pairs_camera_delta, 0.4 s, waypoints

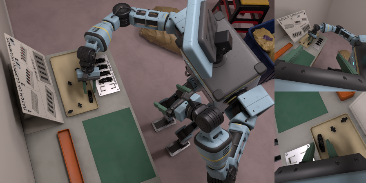R -245 -5 1600, -1 84 55, -97 12 -19, 36. L 120 18 1194, -61 -37 70, 75 -56 35, 110. Base. Camera 1515, 13 -43 -89

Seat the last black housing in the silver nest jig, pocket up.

R: position x=-1 y=+3 z=+5 rotation rx=+0.3 ry=-0.9 rz=-1.5 | L: position x=+0 y=+0 z=+0 | base forward=+0 left=+0 turn_left=+0.0
